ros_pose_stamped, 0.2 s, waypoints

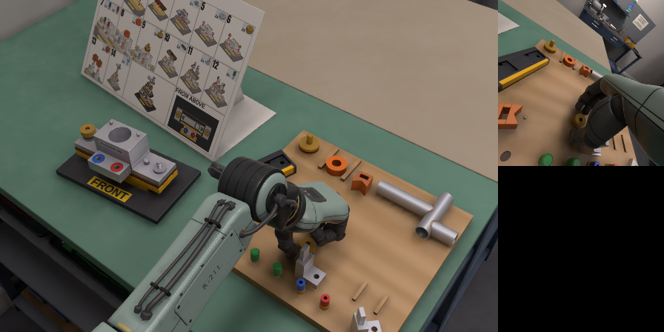R 578 -145 40, 0 0 -100, 84 -54 0, 40, tips 19 27 149, 30 86 150, 8 86 150, -13 48 80. Base. Camera 15 -265 819, 64 25 -73, 36 -93 -1
pose: {position: {x: 0.5782, y: -0.1450, z: 0.0397}, orientation: {x: 0.876, y: 0.482, z: 0.001, w: 0.001}}
gripper: {position: 0.0402}
thumb: {thumb_x: 0.0191, thumb_y: 0.0266, thumb_z: 0.1488}
index: {index_x: 0.0305, index_y: 0.0859, index_z: 0.1500}
middle: {middle_x: 0.0084, middle_y: 0.0859, middle_z: 0.1502}
ring: {ring_x: -0.0133, ring_y: 0.0483, ring_z: 0.0798}
base: {forward: 0.0000, left: 0.0000, turn_left: 0.000}

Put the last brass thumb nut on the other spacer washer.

pose: {position: {x: 0.5781, y: -0.1449, z: 0.0398}, orientation: {x: 0.876, y: 0.482, z: 0.001, w: 0.001}}
gripper: {position: 0.0308}
thumb: {thumb_x: 0.0191, thumb_y: 0.0326, thumb_z: 0.1488}
index: {index_x: 0.0305, index_y: 0.0809, index_z: 0.1500}
middle: {middle_x: 0.0084, middle_y: 0.0799, middle_z: 0.1502}
ring: {ring_x: -0.0133, ring_y: 0.0483, ring_z: 0.0799}
